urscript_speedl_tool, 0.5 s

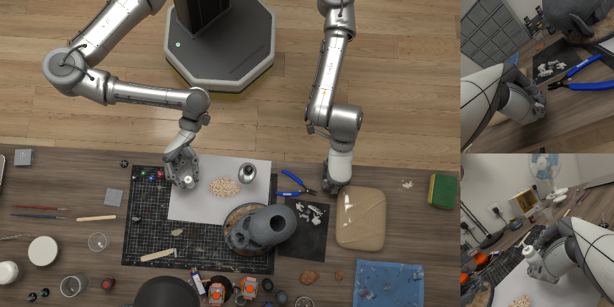R -120 1043 118, 33 48 -81, -92 -5 -40, 21, tips 15 31 134, 26 68 135, 7 69 135, -11 47 60. L 292 1093 126, 1 99 -14, -5 14 99, 4, tips 17 -40 134, 26 -60 135, 7 -62 135, -11 -47 60. Camera 1111, 0 98 19, 100 0 0

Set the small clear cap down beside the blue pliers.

speedl(in_tool([0.000, 0.000, 0.000, 0.00, 0.00, 0.00]), a=5) # right
rq_move(238) # right
set_thumb([0.000, 0.000, 0.000]) # right
set_index([0.000, 0.000, 0.000]) # right
set_middle([0.000, 0.000, 0.000]) # right
set_ring([0.000, 0.000, 0.000]) # right
speedl(in_tool([0.000, 0.000, 0.000, 0.00, 0.00, 0.00]), a=5) # left
rq_move(237) # left
set_thumb([0.005, 0.020, 0.006]) # left
set_index([0.003, -0.012, 0.003]) # left
set_middle([0.000, -0.013, 0.004]) # left
set_ring([0.000, 0.000, 0.000]) # left
